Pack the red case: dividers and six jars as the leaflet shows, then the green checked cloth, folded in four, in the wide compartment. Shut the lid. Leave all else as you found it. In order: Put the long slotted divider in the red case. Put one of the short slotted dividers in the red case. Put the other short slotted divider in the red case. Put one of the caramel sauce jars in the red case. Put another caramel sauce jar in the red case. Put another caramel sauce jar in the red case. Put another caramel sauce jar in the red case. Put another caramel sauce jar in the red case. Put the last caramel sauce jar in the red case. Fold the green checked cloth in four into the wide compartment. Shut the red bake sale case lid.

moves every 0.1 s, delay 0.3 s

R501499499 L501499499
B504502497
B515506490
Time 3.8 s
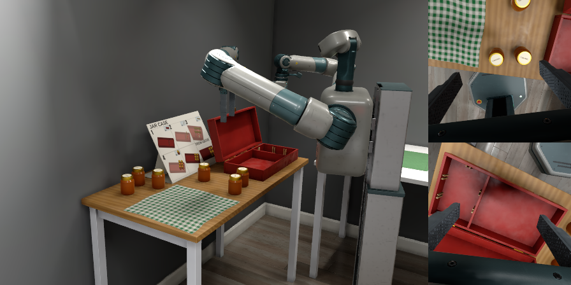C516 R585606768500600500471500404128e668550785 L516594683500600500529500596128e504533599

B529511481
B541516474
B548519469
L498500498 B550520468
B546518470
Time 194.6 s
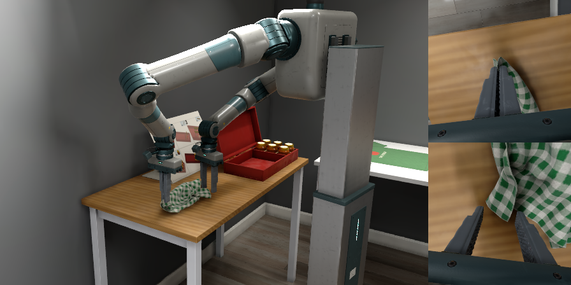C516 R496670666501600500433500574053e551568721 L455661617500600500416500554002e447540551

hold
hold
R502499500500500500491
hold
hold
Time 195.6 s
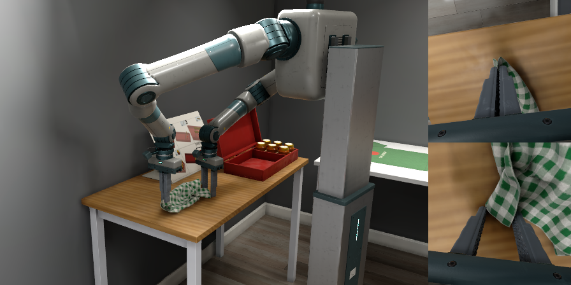C516 R497674666500600500433500574033e552570719 L455661617500600500416500554002e447540551

R501499500
R501499500500500500490
hold
R501499500500500500497
hold
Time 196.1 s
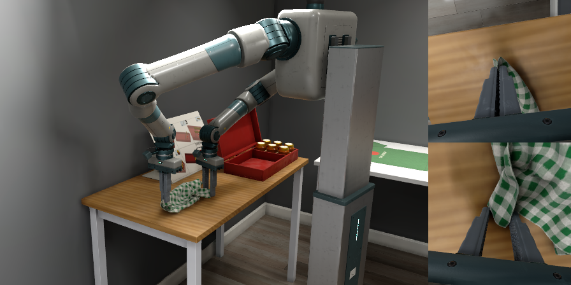C516 R497674666500600500433500574023e552570719 L455661617500600500416500554002e447540551

R502499500500500500490
hold
hold
hold
R501499500500500500495
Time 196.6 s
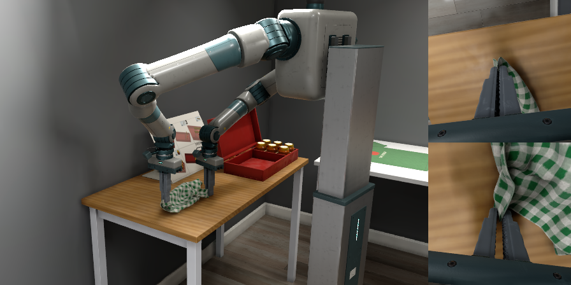C516 R497674666500600500433500574010e552570719 L455661617500600500416500554002e447540551

R502499501500500500495
hold
hold
hold
hold
hold
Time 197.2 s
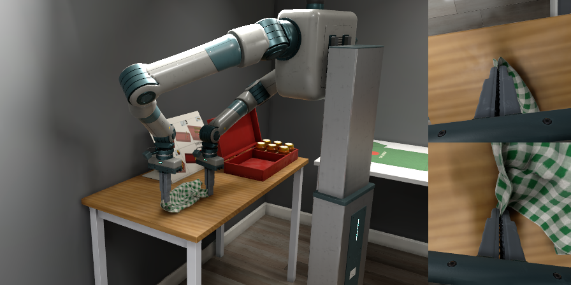C516 R497674666500600500433500574003e552570720 L455661617500600500416500554002e447540551

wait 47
R500489502500498500500 L501492500
R498478504500496500500 L501485500
R495463508500494500500 L500474501
R493453510500492500500 L499467501
R492446511500491500500 L498463501e497479492
R491444512500490500500 L499462502
R491443512500490500500 L497461502
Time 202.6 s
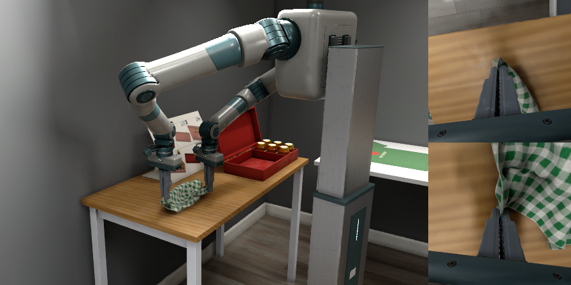C516 R496669667500600500430500572003e551567722 L455657617500600500416500554002e447538550

R490444512500490500500 L496460503
R489444513500491500500 L494458504
R487444514500493499500 L492456507
R485442517500494499500 L487452510
R481439519 L483447513
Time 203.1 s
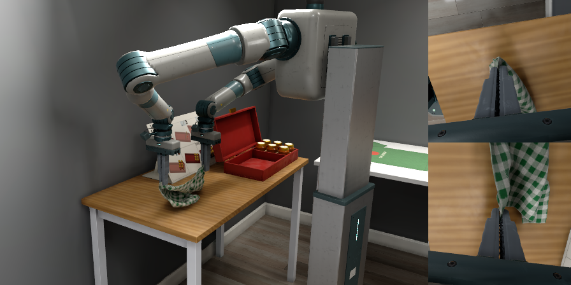C516 R492646672499600500421499562003e548553731 L453642618500600500416500554002e447530545

R478438522500497500500 L478444516
R476438523 L475441519
R476439524 L473440520e493479511
R475439524 L473439521
R475440524 L472439521
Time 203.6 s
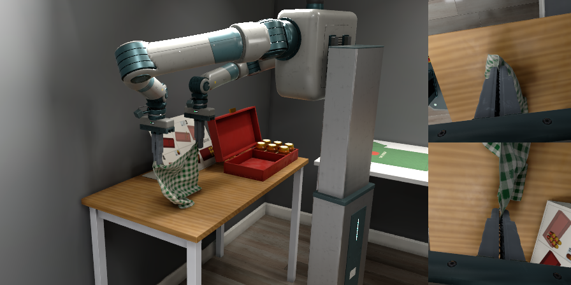C516 R484622679500600500417500555003e545537736 L447622622500600500416500554002e446523543

R475440525 L473440520
R476441523 L473441520
R477444522 L475444519
R482454518 L479454516
R487466513 L486465512
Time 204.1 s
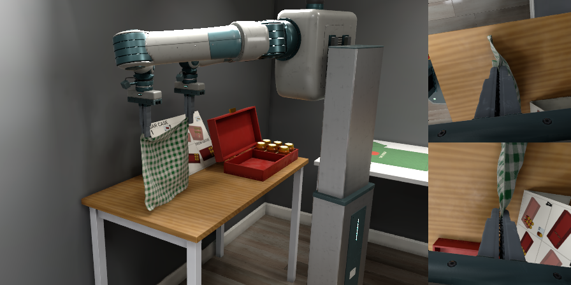C516 R473598689500600500416500554003e542521739 L435598630500600500416500554002e444514547

R494480508 L492480506
R498490503
R501496501
L502498500
hold
